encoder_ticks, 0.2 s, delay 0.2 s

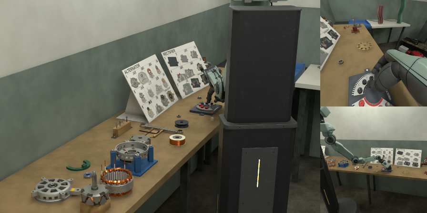R joints -2 32 60 -24 -57 85, 837 -22 47, 43 28 -86, 42 -90 -9, 14, tips 19 33 149, 21 79 150, 8 52 85, -13 49 78. Torso joints 725. Base. Camera -1744 479 884, 95 -8 -32, -8 -100 0
2027,2416,2734,1775,1402,3019,14,19,33,149,21,79,150,8,52,85,-13,49,78,725,0,0,2048

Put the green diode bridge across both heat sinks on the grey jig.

2027,2405,2791,1797,1363,2971,14,20,33,149,20,79,150,8,53,89,-13,49,80,725,0,0,2048
